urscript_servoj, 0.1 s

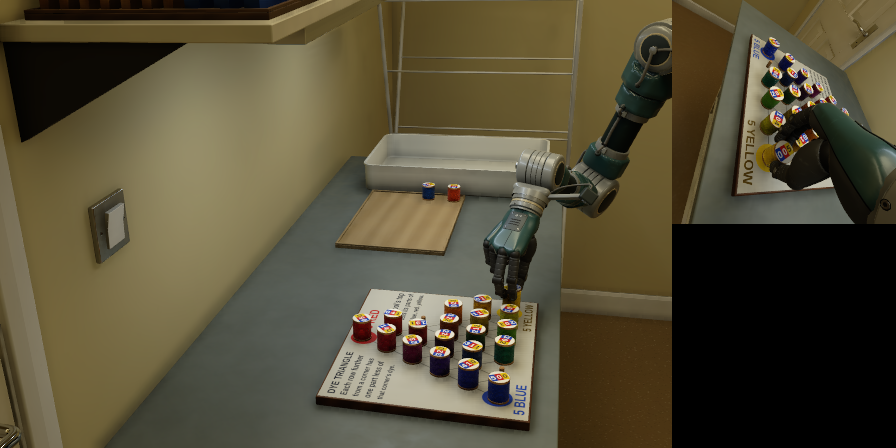R joints 0 22 -1 120 21 -77 5, 480 -211 64, 5 0 -100, 99 13 5, 25, tips 15 27 124, 24 66 126, 6 68 125, -10 43 56, -22 42 51. Torso joints 792. Base. Camera 1589 511 708, -64 -68 -37, -72 69 -4
servoj([-0.0076, 0.3897, -0.0100, 2.0889, 0.3726, -1.3384, 0.0828])
rq_move(189)
set_thumb([0.015, 0.027, 0.124])
set_index([0.024, 0.066, 0.126])
set_middle([0.006, 0.068, 0.125])
set_ring([-0.010, 0.043, 0.056])
set_little([-0.022, 0.042, 0.051])
set_torso([0.792])
set_base([0.000, 0.000, 0.0000])

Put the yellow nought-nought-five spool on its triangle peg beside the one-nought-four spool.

servoj([-0.0203, 0.3881, -0.0131, 2.0703, 0.3717, -1.3094, 0.0737])
rq_move(229)
set_thumb([0.016, 0.040, 0.121])
set_index([0.024, 0.062, 0.125])
set_middle([0.006, 0.062, 0.123])
set_little([-0.022, 0.042, 0.050])
